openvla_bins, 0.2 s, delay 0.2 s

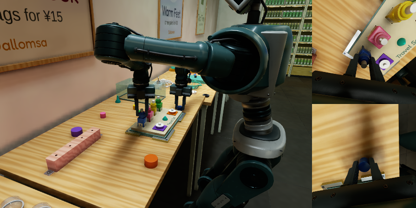R 131 17 1103, -2 93 36, 92 15 -35, 27. L -60 38 864, 0 93 36, 100 0 2, 27. Base. Camera 1283, 1 -93 -36

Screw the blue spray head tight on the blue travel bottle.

128 128 128 128 128 128 49 129 128 128 127 48 98 99 128 128 128
